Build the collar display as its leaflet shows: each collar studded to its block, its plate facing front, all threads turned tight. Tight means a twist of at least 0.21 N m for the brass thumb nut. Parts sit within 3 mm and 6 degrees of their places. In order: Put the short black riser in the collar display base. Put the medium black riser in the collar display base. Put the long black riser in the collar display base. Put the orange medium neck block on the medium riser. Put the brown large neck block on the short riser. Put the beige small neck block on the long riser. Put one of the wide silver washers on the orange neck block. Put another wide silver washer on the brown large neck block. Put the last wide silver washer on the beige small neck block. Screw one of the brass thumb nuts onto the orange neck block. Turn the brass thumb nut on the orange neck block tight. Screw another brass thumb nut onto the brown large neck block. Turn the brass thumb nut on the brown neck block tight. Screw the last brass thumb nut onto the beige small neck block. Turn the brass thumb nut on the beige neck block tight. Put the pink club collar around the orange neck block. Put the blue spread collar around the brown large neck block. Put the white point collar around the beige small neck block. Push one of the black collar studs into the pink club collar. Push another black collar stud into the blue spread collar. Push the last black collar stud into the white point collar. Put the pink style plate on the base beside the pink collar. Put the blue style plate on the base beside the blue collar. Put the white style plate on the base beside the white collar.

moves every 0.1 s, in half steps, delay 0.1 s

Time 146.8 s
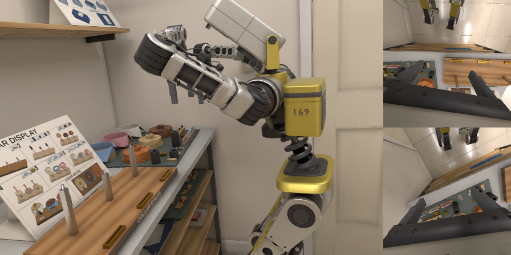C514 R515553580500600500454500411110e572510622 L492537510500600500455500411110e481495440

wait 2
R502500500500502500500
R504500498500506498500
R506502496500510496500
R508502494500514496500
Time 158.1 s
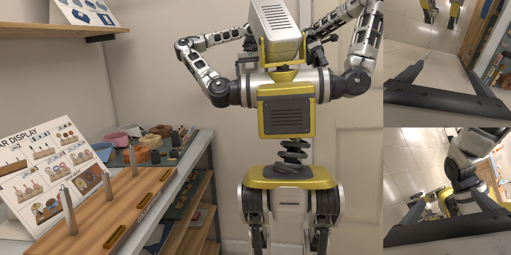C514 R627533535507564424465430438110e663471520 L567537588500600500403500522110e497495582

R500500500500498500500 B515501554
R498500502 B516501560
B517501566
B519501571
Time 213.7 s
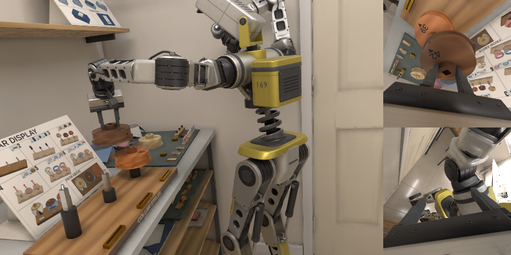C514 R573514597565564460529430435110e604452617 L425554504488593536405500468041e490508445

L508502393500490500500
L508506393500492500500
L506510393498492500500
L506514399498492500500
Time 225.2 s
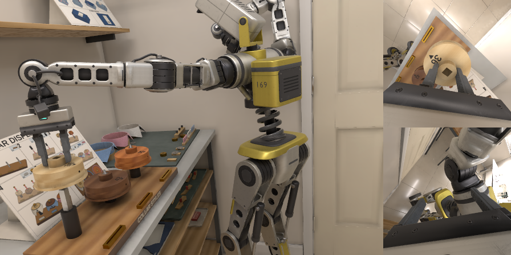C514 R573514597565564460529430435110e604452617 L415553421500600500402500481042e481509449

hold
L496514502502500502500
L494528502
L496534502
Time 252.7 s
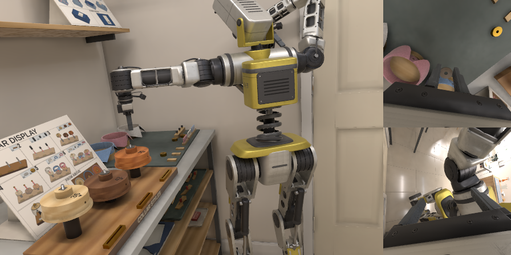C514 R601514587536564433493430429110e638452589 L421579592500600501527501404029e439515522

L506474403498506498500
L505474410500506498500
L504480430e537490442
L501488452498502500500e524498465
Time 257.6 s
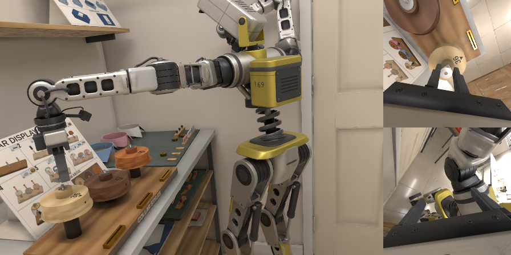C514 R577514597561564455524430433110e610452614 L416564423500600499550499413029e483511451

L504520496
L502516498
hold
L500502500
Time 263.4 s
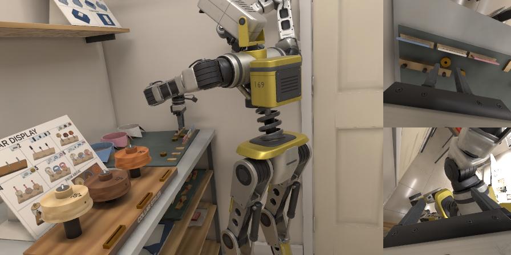C514 R577514597561564455524430433110e610452614 L479596634500600499481499402037e461538564

hold
L500500500
L500504502
L500522504
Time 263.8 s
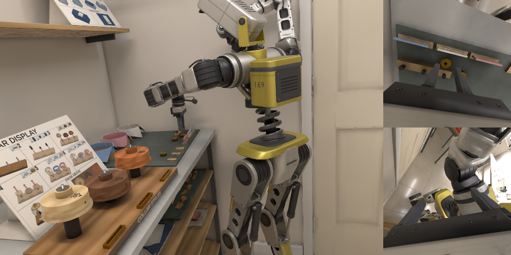C514 R577514597561564455524430433110e610452614 L479597634500600500481500402037e461539564

L502538506
L500544504
L500540502
L500524500
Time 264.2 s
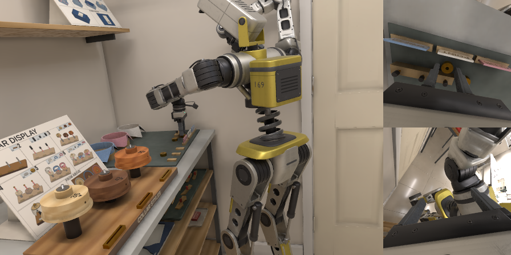C514 R577514597561564455524430433110e610452614 L479605635500600500481500402037e463542565

hold
hold
L500500500500500500463
hold
hold
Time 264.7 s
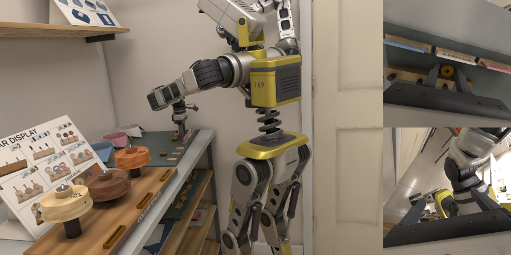C514 R577514597561564455524430433110e610452614 L480607634500600500481500402028e463543565

hold
L500496500
L500478500
L498456496
L490440473500490500500e468474474
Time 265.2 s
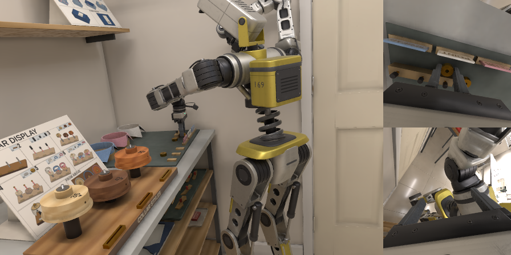C514 R577514597561564455524430433110e610452614 L479604634500600500481500402028e463543565

L481436445500480500500e451472449
L469450422500474500500e446480431
L466466406498470498500e447488415
L466474402498466498500
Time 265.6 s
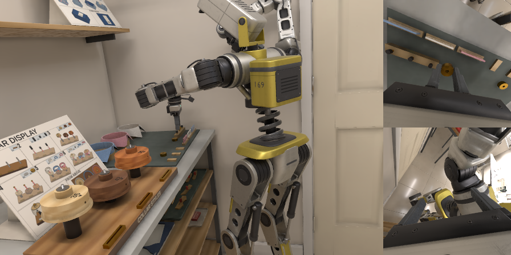C514 R577514597561564454524430433110e610452614 L474592621500600501496501400028e454537555

L464476400498466500500
L464476400500466500500
L464474400500466500500
L464474400498466498500
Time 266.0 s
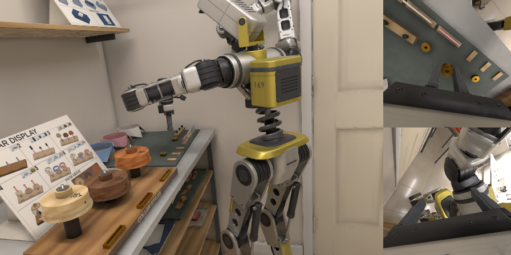C514 R577514597561564454524430433110e610452614 L466586600500600501522501402028e444535534

L464476402498466498500
L464476402498466500500
L464474400498466500500
L464474402500468498500
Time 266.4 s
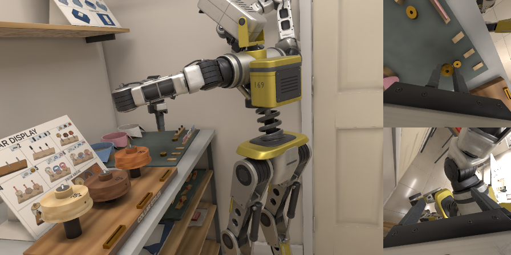C514 R577514597561564454524430433110e610452614 L458581578500600500546501411028e442531511

L464474402500468498500
L464474402498466500500
L464474402498466500500
L466474402498468500500
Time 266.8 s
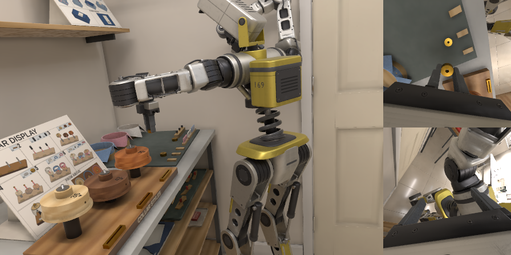C514 R577514597561564454524430433110e610452614 L450575557500600500567500426028e447523487

L468474402500468500500
L474476401500466500500e567462420
L480474399500466500500e574470428
L484474399500468500500
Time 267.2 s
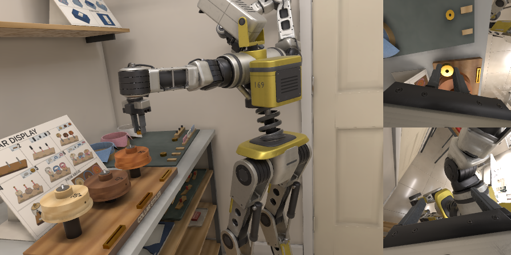C514 R577514597561564454524430433110e610452614 L443569535500600501584500445028e460513467

L486476397498468500500
L486478401498468498500
L489484411500470498500
L495508442500482500500
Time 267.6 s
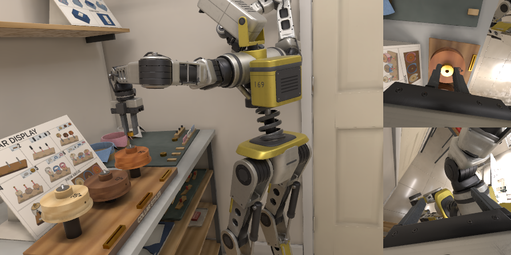C514 R577514597561564455524430433110e610452614 L440564513500600501594500467028e478507454

L499528476498494500500
L498524496498498500500
hold
L500500500
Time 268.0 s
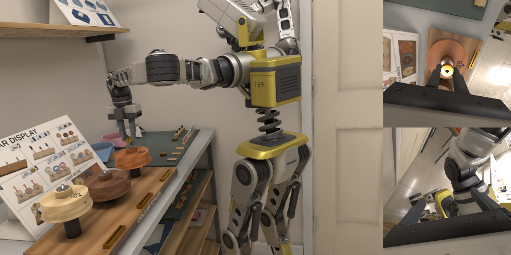C514 R577514597562564455524430433110e610452614 L439568507500600500596500473028e484505451

hold
hold
hold
hold
L500510502
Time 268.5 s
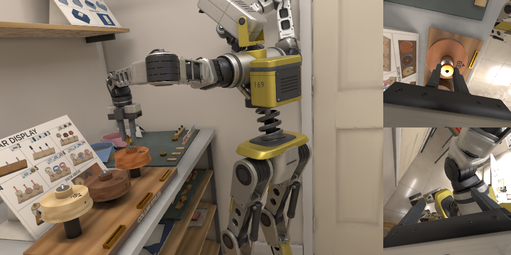C514 R577514597561564455524430433110e610452614 L439568507500600500596500473028e484505451

L500518502500500502500e498508500
L500520502
L500518500
hold
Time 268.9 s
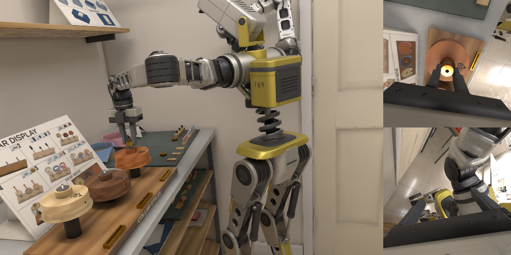C514 R577514597562564455524430433110e610452614 L439572508499600500596501473028e483506451

L500504502
hold
hold
L500504502498546500500
L500504502498590500500
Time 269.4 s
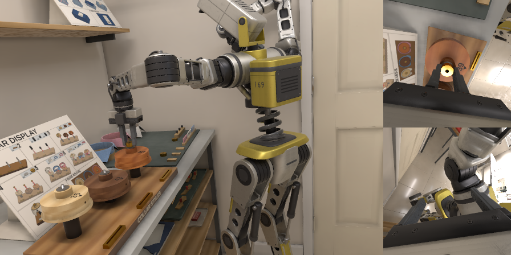C514 R577514597561565455524430433110e610452614 L439572507499600500595501469028e483506451

L500504502500604500500e502504498
L500504502500606500500
L500504502498608500500e500506498
L500504502498608498500
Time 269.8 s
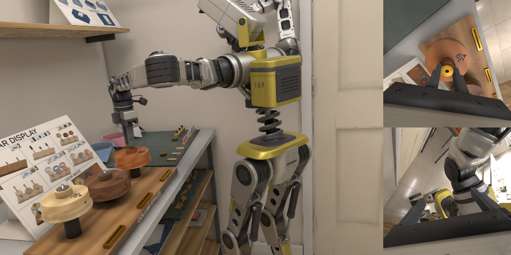C514 R577514597561564455524430433110e610452614 L439572507499600500545500411028e483506451

L500504502498608498500e498508498
L500504502500606498500
L500504502498606500500
L500504502498608500500e498504500
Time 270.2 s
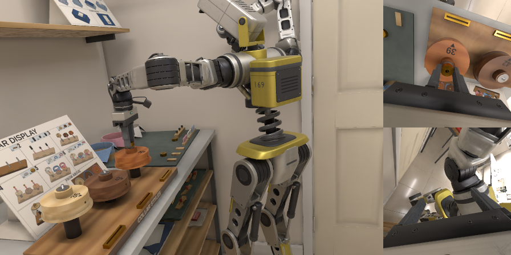C514 R577514597561565455524430433110e610452614 L439572507499600500468500405028e483508451

L500504502498608500500
L500504502498606500500
L500504502498606500500e498506500
L500504502498608500500
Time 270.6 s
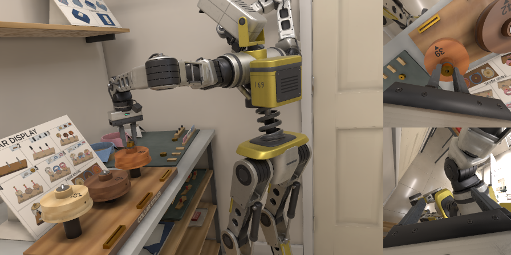C514 R577514597561564455524430433110e610452614 L439572507499600500410499457028e483508451

L500504502498608500500
L500504502498608500500e498504500
L500504502498606500500
L500504502500606500500
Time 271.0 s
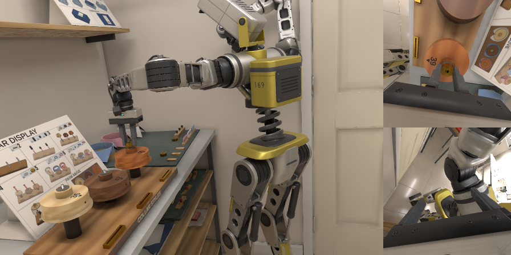C514 R577514597561564455524430433110e610452614 L439572507499600500407499536028e483509451

L500504502500608500500e500504500
L500504502498608500500
L500504502498608500500e500506498
L500504502498606498500
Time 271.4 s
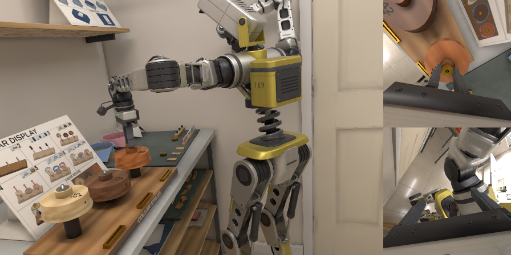C514 R577514597561564455524430433110e610452614 L439572507499600500461500592028e483509451

L500504502498606498500
L500504502498608500500e498508500
L500504502500608500500
L500504502498600498500
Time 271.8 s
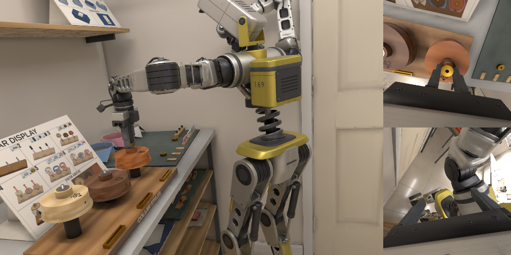C514 R577514597561565455524430433110e610452614 L439573507499600500539501592028e483511450

L500504502498562500500
L500502502500522500500
hold
hold
